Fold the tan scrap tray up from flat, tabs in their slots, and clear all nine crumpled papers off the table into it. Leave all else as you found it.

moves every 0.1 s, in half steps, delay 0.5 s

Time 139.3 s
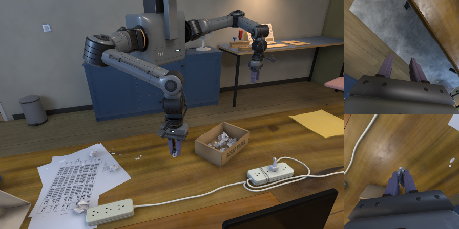C527 R501632429500600500405500532019e435533447 L628613582500600500435500424045e609525650

R588498547500474500500
R585500547500474500500
R584500548499474499500
R584504546499474499500e579496534
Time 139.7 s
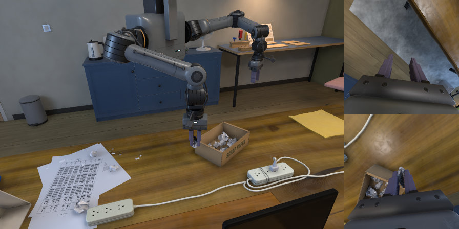C527 R522629439500600500401500511018e453530447 L628613582500600500435500424045e609525650

R583510544500474500500
R566528532500480500500
R536556510500490500500
R513574496
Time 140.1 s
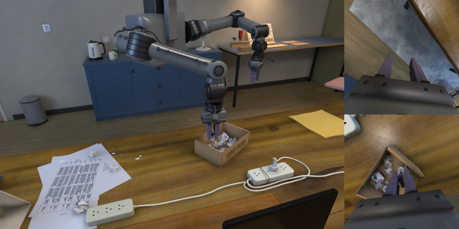C527 R541629449500600500400500490019e471531452 L628613582500600500435500424045e609525650

R505574490
R503554492
R502526496
hold
